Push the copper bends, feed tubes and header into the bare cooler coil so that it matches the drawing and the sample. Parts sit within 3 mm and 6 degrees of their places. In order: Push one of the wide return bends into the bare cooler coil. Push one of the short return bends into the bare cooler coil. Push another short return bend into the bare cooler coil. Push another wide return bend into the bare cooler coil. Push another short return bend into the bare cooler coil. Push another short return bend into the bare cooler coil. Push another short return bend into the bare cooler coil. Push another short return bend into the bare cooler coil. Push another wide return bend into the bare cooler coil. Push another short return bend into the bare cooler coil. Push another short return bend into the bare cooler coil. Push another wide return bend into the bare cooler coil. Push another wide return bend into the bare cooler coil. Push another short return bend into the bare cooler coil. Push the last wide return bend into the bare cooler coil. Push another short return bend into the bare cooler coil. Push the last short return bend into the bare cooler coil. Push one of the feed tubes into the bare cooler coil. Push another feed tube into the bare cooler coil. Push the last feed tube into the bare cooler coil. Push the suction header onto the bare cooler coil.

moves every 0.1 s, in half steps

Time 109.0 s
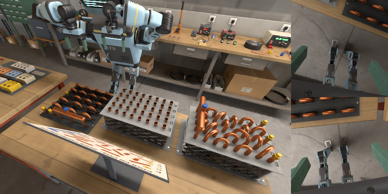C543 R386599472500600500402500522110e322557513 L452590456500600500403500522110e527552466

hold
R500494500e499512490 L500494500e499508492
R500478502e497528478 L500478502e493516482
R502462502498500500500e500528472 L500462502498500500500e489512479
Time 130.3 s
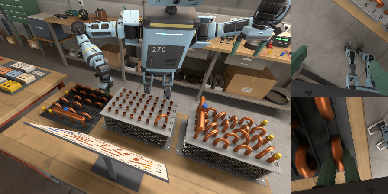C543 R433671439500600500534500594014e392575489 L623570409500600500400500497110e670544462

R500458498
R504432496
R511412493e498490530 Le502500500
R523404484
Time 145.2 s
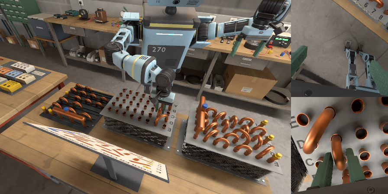C543 R521635369500600500406500534024e460577414 L623570409500600500400500497110e670544462

R496446502
R486440505
R453448515500504500500
R418462525502510500500
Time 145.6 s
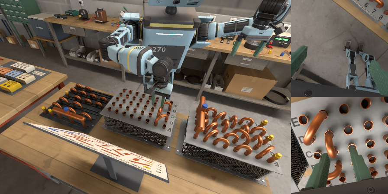C543 R517624370500600499406500535036e454571415 L624570409500600500400500497110e670544462

R402484527502520500500
R400498529500530500500e407494538
R404508530500536500500e413498542
R406510528500536500500e419502545
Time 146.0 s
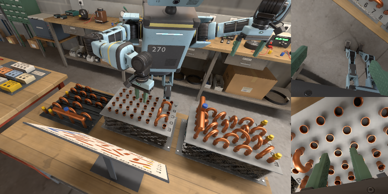C543 R493623377500600499417501556036e434570423 L623570409500600500400500497110e670544462

R408516528502536500500
R408518526502538500500
R408520526500538500500
R410524526500536500500
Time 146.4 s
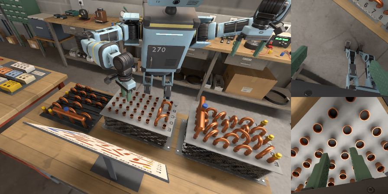C543 R475627383500600499434501575036e419572434 L623570409500600500400500497110e670544462

R410526526502536500500
R410528526502538500500
R412530526500538500500
R412530526500536500500
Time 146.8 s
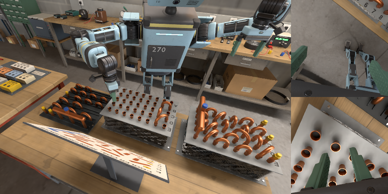C543 R454633389500600500460500592036e407574448 L623570409500600500400500497110e670544462

R410528526500536500500e462498560
R410528524500536500500
R412528524500538500500
R412530526500538500500
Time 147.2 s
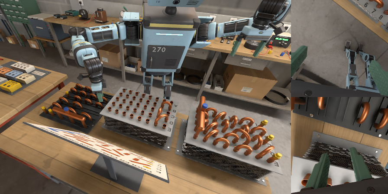C543 R434640395500600500488500599036e399575461 L623570409500600500400500497110e670544462

R412528526500536500500
R410528526500536500500
R410528526500536500500
R410528526500536500500
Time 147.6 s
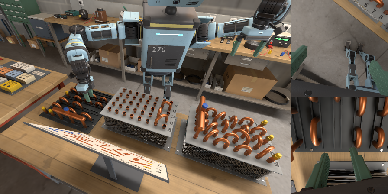C543 R415646401501600500515500599036e395575472 L623570409500600500400500497110e670544462

R408530528500534500500
R406532528500530502500
R412534526500520502500
R426534521500510500500
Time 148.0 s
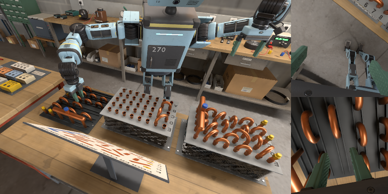C543 R395653407500600500533500594036e393575480 L623570409500600500400500497110e670544462

R453534513
R478532507
R494520502
hold
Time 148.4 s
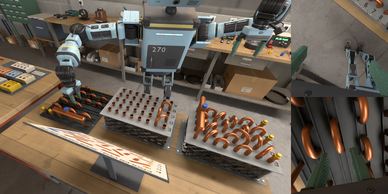C543 R391658408500600500534500594036e393576480 L623570409500600500400500497110e670544462

hold
R498512502
R494528502
R492538503
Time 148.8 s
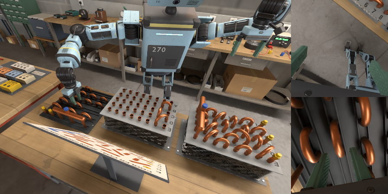C543 R390662409500600500534500594036e393576479 L623570409500600500400500497110e670544462

R492540503
R494534502
R496526502
R496514502
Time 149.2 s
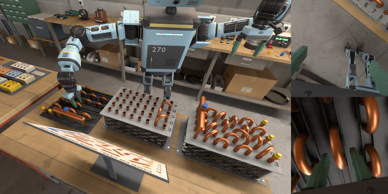C543 R389668409500600500534500594036e394578477 L623570409500600500400500497110e670544462

R498506502
hold
R500500500500500500464
hold
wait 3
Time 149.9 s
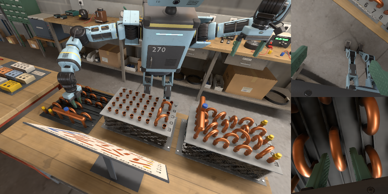C543 R388669409500600500534500594031e394578477 L623570409500600500400500497110e670544462

hold
hold
hold
R500496500
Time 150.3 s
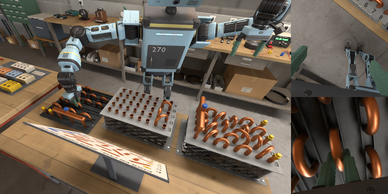C543 R388669409500600500534500594014e394578477 L623570409500600500400500497110e670544462

R500480500
R504460498
R522440493
R543426487500502500500
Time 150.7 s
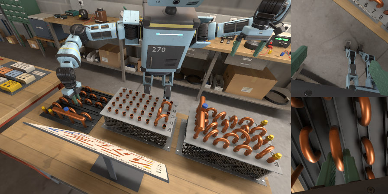C543 R392659408500600499534501594014e393576479 L623570409500600500400500497110e670544462

R565430480502506500500
R580440475502512500500e503488482
R588446472500516500500
R588446470500518500500
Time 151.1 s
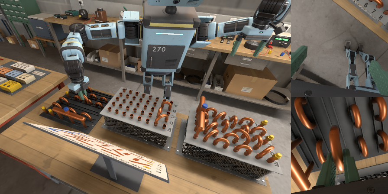C543 R407647403500600499541501591014e394574477 L623569409500600500400500497110e670543462

R588450474502522500500
R590448472500522498500
R590448472500522498500
R590450472500522500500
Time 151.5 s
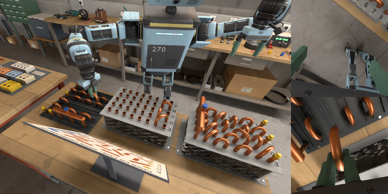C543 R428635397500600500558500582014e396574468 L623570409500600500400500497110e670543462

R590454472500522500500
R592460472500522500500e530488436
R596466470500522500500
R598470469500522498500
